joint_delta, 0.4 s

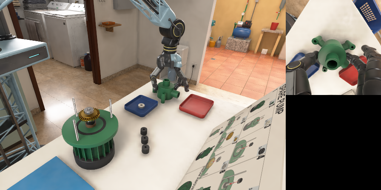R joints -8 56 34 84 -37 50 26, 745 374 58, 2 1 -100, 89 45 2, 78, tips 0 -56 176, 30 94 176, 0 46 178, -30 95 176. Torso joints 565. Base. Camera 896 -412 467, -29 81 -51, 94 35 3

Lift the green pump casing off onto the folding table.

R501497501501501502497504t500497501i500502499m500503500r500502499 B500500500
